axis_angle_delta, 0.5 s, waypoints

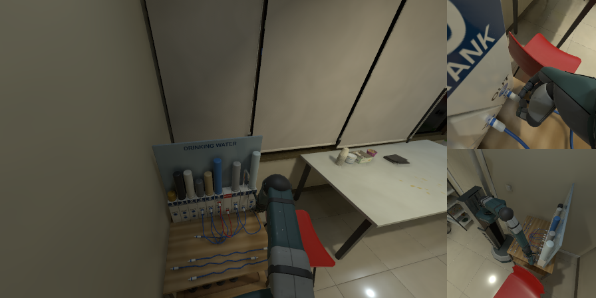R 637 -170 831, 37 49 -78, 7 -86 -51, 0, tips 11 37 106, 19 52 109, 7 45 63. Camera 25 156 1775, 83 -16 -54, -19 -98 0

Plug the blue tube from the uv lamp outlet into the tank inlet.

position: -0.7 0.3 -0.1; rotation: -0.24 -0.97 0.02 0.7; gripper: 0.0; thumb: 0.9 1.4 -0.7; index: 0.4 -1.5 -1.1; middle: 0.0 0.0 0.0
